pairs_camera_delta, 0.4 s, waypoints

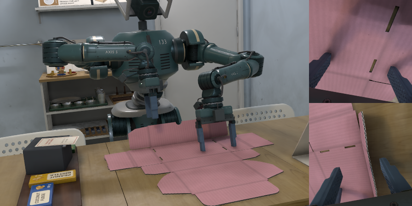R -8 39 1180, 11 99 4, -25 -2 97, 64. L 204 135 1129, 12 99 -3, 97 -11 24, 96. Base. Camera 398, -6 -98 -21

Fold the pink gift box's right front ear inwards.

R: position x=-58 y=+32 z=+53 rotation rx=+8.9 ry=-1.1 rz=+2.3 | L: position x=+1 y=+22 z=+8 rotation rx=+2.0 ry=+0.7 rz=+1.1 grip=-1 | base forward=+0 left=+0 turn_left=+0.0
